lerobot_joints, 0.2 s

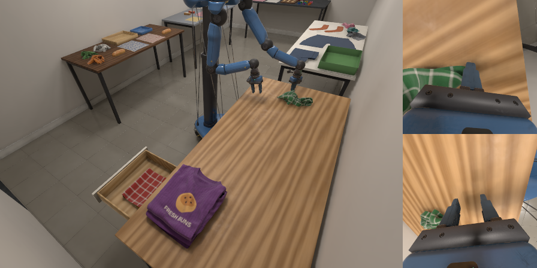R joints -17 -13 120 -4 -93 -73, 395 -135 912, 26 0 -97, -97 0 -26, 48. L joints -1 33 43 0 -77 -37, 607 204 814, -1 0 -100, 62 78 0, 0. Torso joints 767. Base. Camera 813 -1556 1798, -41 60 -68, 84 54 -4
{"right_j1.pos": -17.4, "right_j2.pos": -12.9, "right_j3.pos": 120.1, "right_j4.pos": -4.4, "right_j5.pos": -92.7, "right_j6.pos": -73.1, "right_grip.pos": 51, "left_j1.pos": -1.3, "left_j2.pos": 33.3, "left_j3.pos": 43.0, "left_j4.pos": -0.1, "left_j5.pos": -76.9, "left_j6.pos": -37.3, "left_grip.pos": 0, "t1.pos": 766.8, "forward.pos": 0.0, "left.pos": 0.0, "turn_left.pos": 0.0}

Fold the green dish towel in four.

{"right_j1.pos": -17.4, "right_j2.pos": -12.8, "right_j3.pos": 120.0, "right_j4.pos": -4.4, "right_j5.pos": -92.8, "right_j6.pos": -73.1, "right_grip.pos": 51, "left_j1.pos": -0.8, "left_j2.pos": 31.6, "left_j3.pos": 45.3, "left_j4.pos": -0.2, "left_j5.pos": -78.0, "left_j6.pos": -37.8, "left_grip.pos": 0, "t1.pos": 766.6, "forward.pos": -0.1, "left.pos": 0.0, "turn_left.pos": 0.0}
